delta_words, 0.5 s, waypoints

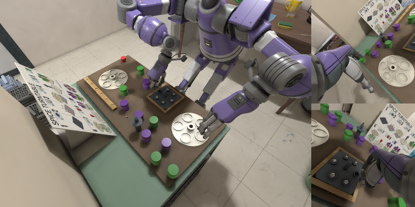R -5 591 573, 0 100 1, -74 1 -67, 2, tips 18 35 106, 18 58 108, 7 44 64, -10 42 57. L 187 450 268, 0 100 0, 93 0 36, 96, tips 15 12 123, 21 -106 124, 4 -106 125, -13 -107 122. Base. Camera 652, -2 79 62, 100 3 0

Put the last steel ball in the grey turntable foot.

R right 6 down 16 near 2 ccw 1 close 2t500503498i500496497m500500500r500500500 L right 0 B500500500
